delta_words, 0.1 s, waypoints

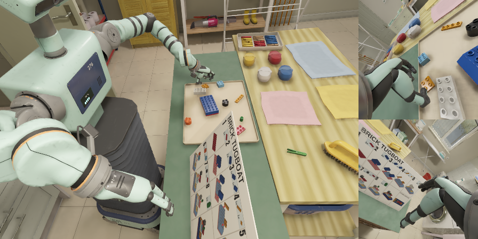R -111 396 150, -1 100 0, 98 1 -22, 81, tips 13 -10 103, 18 89 104, 3 90 105. L 64 714 905, 0 100 0, -91 0 -42, 30, tips 13 -10 91, 13 -69 92, 5 -37 62. Base. Camera 748, -8 74 67, 99 11 0

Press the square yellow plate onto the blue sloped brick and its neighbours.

R down 1 tipaway 0 L away 1 open 1t499501500i500500500m499500500 B500500500
